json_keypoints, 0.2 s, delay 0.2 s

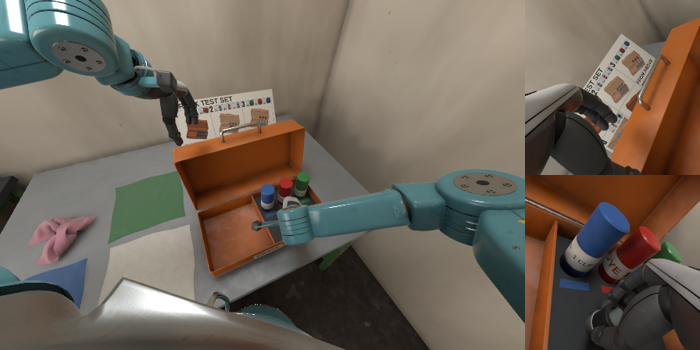R 410 9 875, 1 0 -100, 100 1 1, 22, tips 16 26 124, 22 62 126, 4 64 125. L 423 278 1172, 0 0 -100, -99 -14 0, 66, tips 15 -6 124, 21 -87 126, 4 -87 125. Base. Head 14 49. Camera 129 19 1406, 64 16 -75, 25 -97 0
{"right": {"points": [408.6, 9.2, 994.9, 388.7, 8.6, 874.7, 430.9, 8.9, 875.1], "thumb": [16.0, 25.9, 124.4], "index": [21.9, 62.3, 125.8], "middle": [4.0, 63.9, 125.2]}, "left": {"points": [422.7, 278.5, 1292.1, 380.4, 271.9, 1172.0, 465.8, 284.3, 1172.2], "thumb": [15.4, -6.0, 124.2], "index": [21.3, -87.2, 125.7], "middle": [3.8, -87.5, 125.5]}, "base": [0.0, 0.0, 0.000], "head": [0.250, 0.848]}

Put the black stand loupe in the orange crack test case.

{"right": {"points": [409.5, 9.6, 990.9, 388.5, 8.9, 870.6, 433.1, 9.1, 871.1], "thumb": [16.0, 24.0, 124.5], "index": [21.8, 63.9, 125.9], "middle": [3.9, 65.2, 125.1]}, "left": {"points": [422.8, 278.1, 1292.1, 380.3, 271.5, 1172.0, 466.1, 283.9, 1172.2], "thumb": [15.4, -5.8, 124.2], "index": [21.3, -87.4, 125.7], "middle": [3.8, -88.0, 125.5]}, "base": [0.1, -0.2, 0.000]}
